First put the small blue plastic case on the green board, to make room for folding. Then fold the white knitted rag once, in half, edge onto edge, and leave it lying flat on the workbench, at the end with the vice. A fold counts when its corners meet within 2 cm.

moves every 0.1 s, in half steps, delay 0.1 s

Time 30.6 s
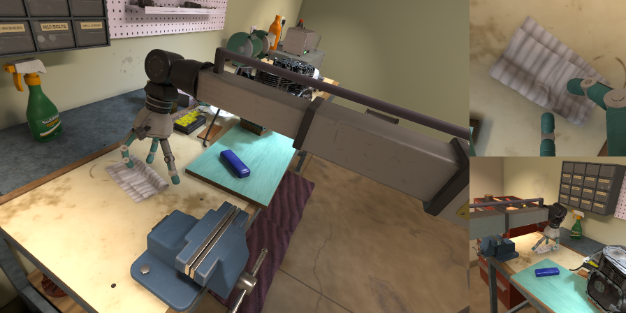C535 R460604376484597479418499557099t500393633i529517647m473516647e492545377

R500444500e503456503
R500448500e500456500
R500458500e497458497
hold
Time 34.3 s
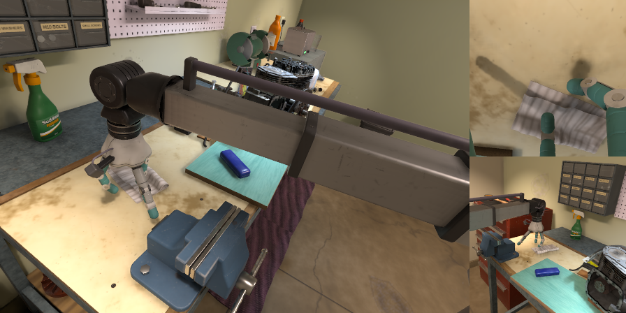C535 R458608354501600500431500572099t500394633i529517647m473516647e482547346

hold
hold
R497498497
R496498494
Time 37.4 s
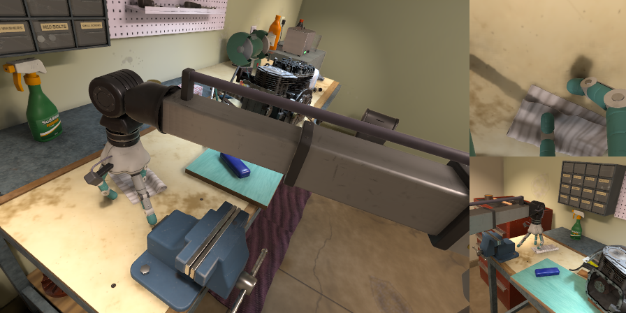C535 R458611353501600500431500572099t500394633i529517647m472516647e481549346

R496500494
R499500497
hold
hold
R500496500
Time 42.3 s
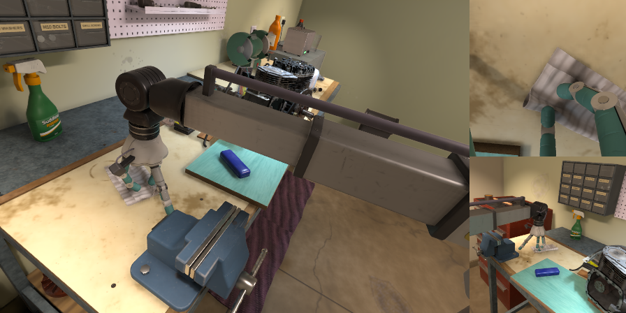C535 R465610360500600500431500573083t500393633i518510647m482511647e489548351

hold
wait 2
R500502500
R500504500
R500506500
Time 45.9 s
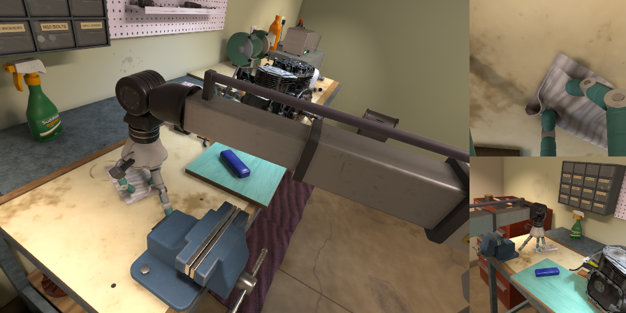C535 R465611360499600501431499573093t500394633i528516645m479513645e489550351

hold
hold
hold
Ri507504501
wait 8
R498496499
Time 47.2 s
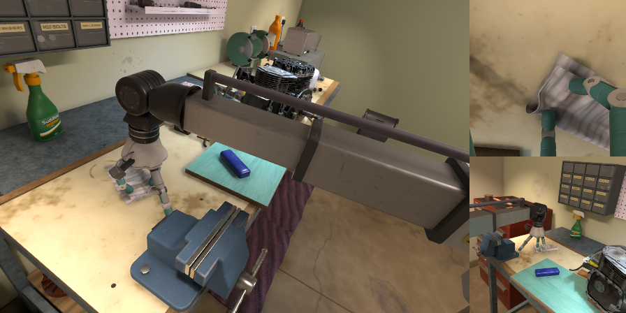C535 R465611360499600501431499573096t500393633i531518645m479513645e489550351

R498484499e497482501
R498466499e497468501
R500450500e499458502
R500444500e500454500
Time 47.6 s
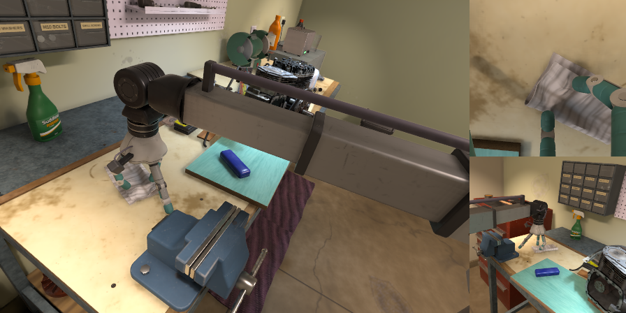C535 R465607360500600500431500573101t500394633i535521646m476514647e489546351

R500444500e500456500
R500448500e500456500
R500458500e500458500
hold
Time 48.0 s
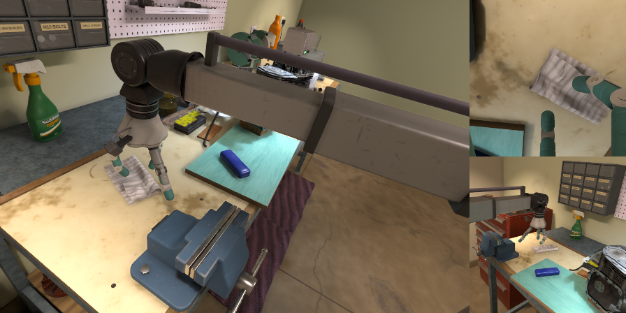C535 R465596360500600500431500573101t500393633i535521646m476514647e489536351

R500494500
R500502500
hold
hold
Rt500517511i517510500m487507500
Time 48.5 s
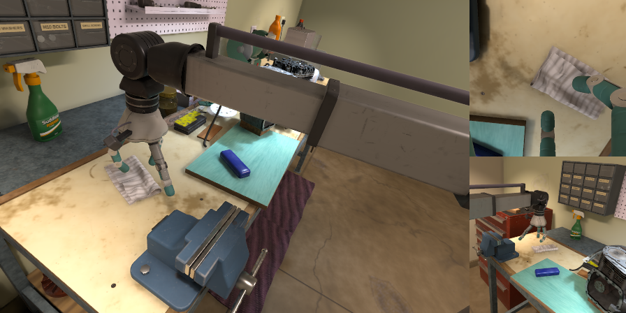C535 R465595360500600500431500573101t500393633i535521646m476514647e489533351

Rt500522513i515508501m482511503
Ri513507501m482511502
Ri508504501m482511500
Ri507504501m483510499
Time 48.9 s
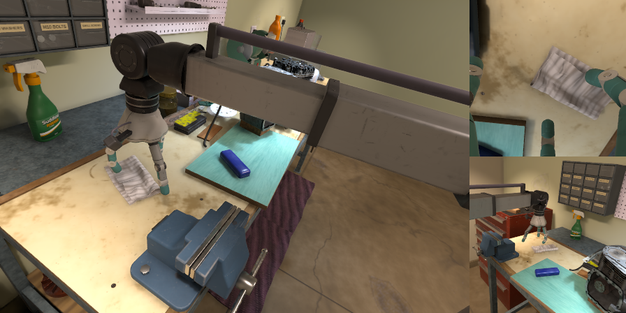C535 R465595360500600500431500573112t500414645i550529647m458525649e489533351

Ri506504500m486508499
Ri506504500m490505499
Rt500501501i506504500m493504500
Ri506503500m494503500
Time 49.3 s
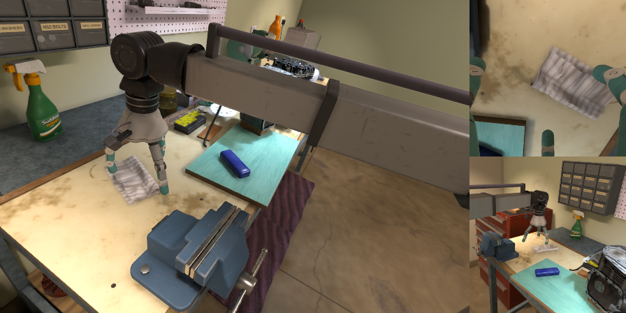C535 R465595360500600500431500573130t500415646i558534648m442534648e489533351

Rt500502501i506503500m494503500
Rt500502500i506503499m494503499
Ri506503499m494504499
R500500500i506503499m494504499
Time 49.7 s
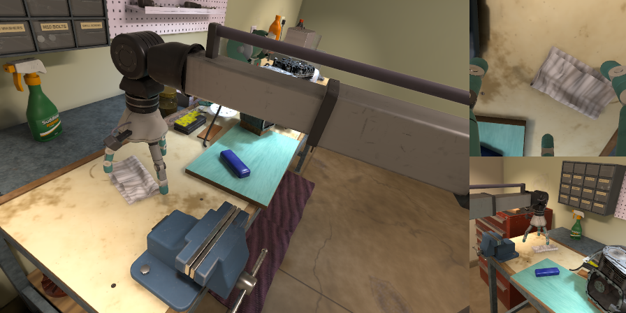C535 R465595360500600500431500573140t500418647i566538648m434538648e489533351

R500490500i504503499e500490500
R500474500e500474500
R500458500e500462500
R500448500e500456500
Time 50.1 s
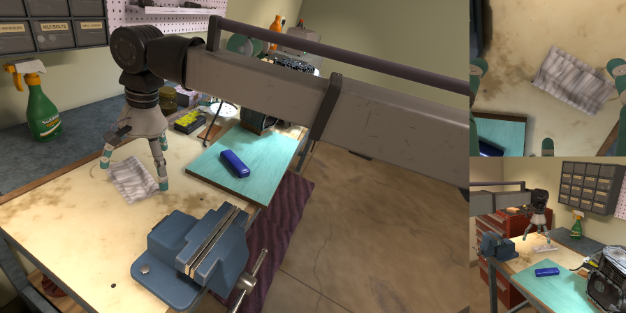C535 R465591360500600500431500573142t500418646i571541647m429541647e489531351

R500446500e500454500
R500450500e500456500
R500462500e500462500
hold
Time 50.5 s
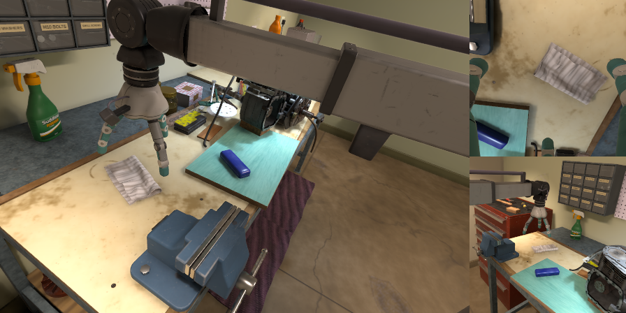C535 R465581360500600500431500573142t500418646i571541647m429541647e489521351

hold
R500502500
hold
hold
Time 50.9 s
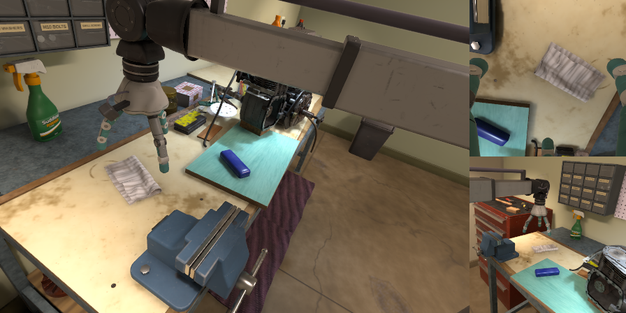C535 R465580360500600500431500573142t500418646i571541647m429541647e489518351

hold
hold
hold
hold
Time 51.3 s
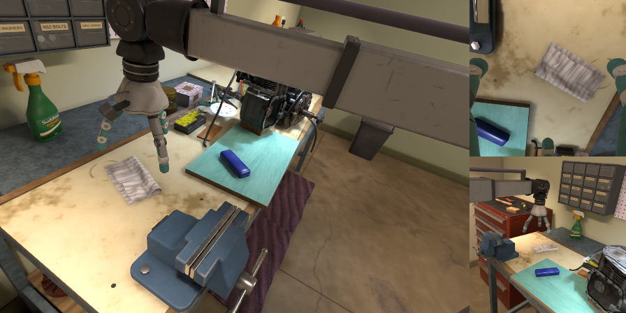C535 R465580360500600500431500573142t500418646i571541647m429541647e489518351

hold
hold
hold
hold
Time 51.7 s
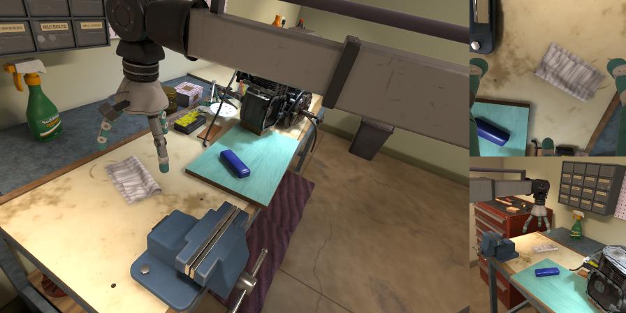C535 R465580360500600500431500573142t500418646i571541647m429541647e489518351

done
